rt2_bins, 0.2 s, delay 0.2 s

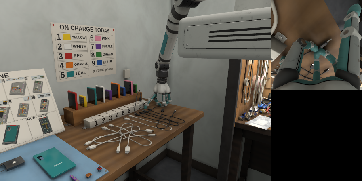R 567 -337 0, 0 0 -100, -100 7 0, 1, tips 0 -7 133, 105 -35 136, 6 7 133, -6 7 133, -107 -35 134. Base. Camera -31 560 354, 65 -72 -23, -74 -67 -1

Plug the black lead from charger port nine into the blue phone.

0 128 127 136 128 128 128 255 128 128 128 128 128 128 128 128 128 128 128 128 128 128 128 128 128 128
